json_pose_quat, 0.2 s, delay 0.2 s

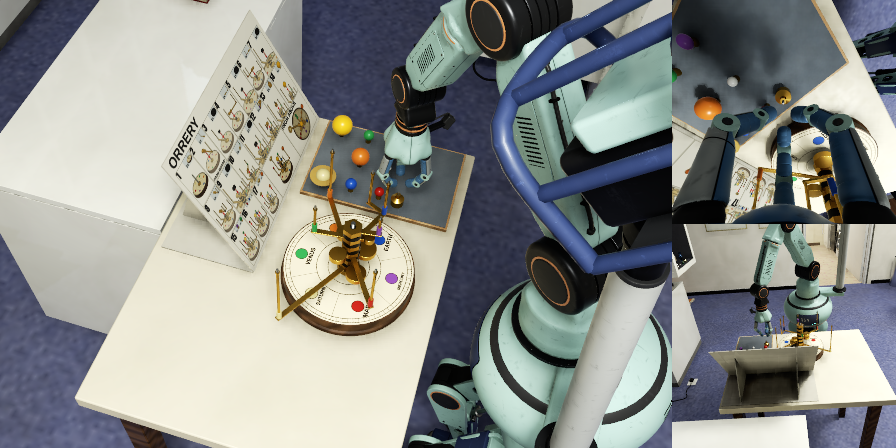R 306 -236 96, 0 1 -100, -40 92 1, 20, tips 0 -18 147, 15 9 146, -15 9 146. Base. Camera 113 698 1265, 19 -54 -82, -92 -38 4
{"arm": {"position": [0.306, -0.236, 0.096], "rotation": [0.001, -0.203, 0.979, 0.004], "gripper": 0.020, "thumb": [0.000, -0.018, 0.147], "index": [0.015, 0.009, 0.146], "middle": [-0.015, 0.009, 0.146]}, "base": [0.000, 0.000, 0.000]}

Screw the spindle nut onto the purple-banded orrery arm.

{"arm": {"position": [0.305, -0.236, 0.068], "rotation": [0.002, -0.203, 0.979, 0.002], "middle": [-0.016, 0.009, 0.146]}}
